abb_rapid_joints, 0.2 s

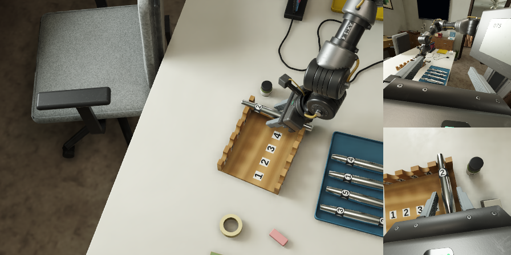R joints 89 66 -121 108 -55 -44 -7, 487 -550 35, 40 -41 -82, -72 -69 0, 45. L joints 60 34 -45 105 -57 45 -127, 435 50 343, -43 -90 -7, -89 44 -12, 110. Torso joints 679. Camera 829 55 1365, -8 -44 -89, -93 35 -8
T_ROB_R: MoveAbsJ [88.9,66.2,-121.2,107.7,-55.1,-44.3,-6.8], vmax, fine, tool0;
T_ROB_R: g_MoveTo 45.4;
T_ROB_L: MoveAbsJ [59.8,34.5,-44.7,104.8,-56.7,45.4,-126.6], vmax, fine, tool0;
T_ROB_L: g_MoveTo 110.0;
Set_torso [679.0];

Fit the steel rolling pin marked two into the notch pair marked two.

T_ROB_R: MoveAbsJ [88.9,66.3,-121.2,107.7,-55.0,-44.3,-7.0], vmax, fine, tool0;
T_ROB_R: g_MoveTo 5.4;
